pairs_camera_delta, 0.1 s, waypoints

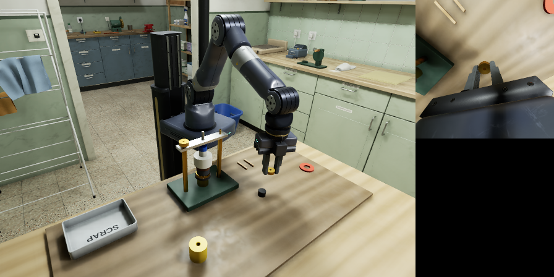R 194 96 780, -1 87 48, 99 -7 15, 25. Base. Camera 1360, 1 -88 -48

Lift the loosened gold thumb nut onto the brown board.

position x=+17 y=+32 z=+14 rotation rx=-0.2 ry=+9.4 rz=+4.9 grip=-8 | base forward=+0 left=+0 turn_left=+0.0
